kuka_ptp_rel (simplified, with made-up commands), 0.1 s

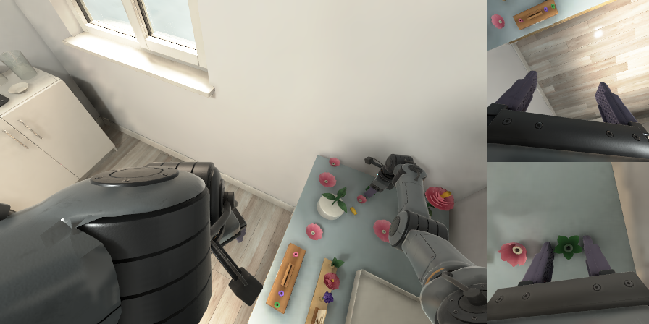R joints 14 36 56 36 -22 -72 124, 282 -752 812, 0 0 -100, 25 -97 0, 48. L joints 152 3 -117 119 -37 44 -148, 318 -34 1290, 0 0 -100, 0 100 0, 94. Torso joints 642. Base. Camera 220 -38 1683, 47 -30 -83, -53 -85 0

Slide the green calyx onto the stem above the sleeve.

R: PTP_REL {A1 -0.03, A2 -0.04, A3 0.01, A4 0.08, A5 0.00, A6 -0.04, A7 0.02}
R: GRIP(43.0)
